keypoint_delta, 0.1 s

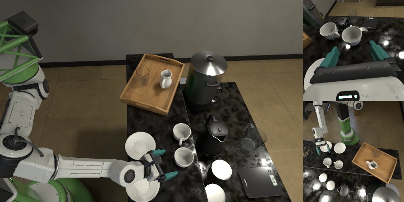R 93 816 298, 75 55 37, 44 0 -90, 94. Camera 916, 2 79 61, 100 -3 0

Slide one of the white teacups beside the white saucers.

R519516512498501502500501503
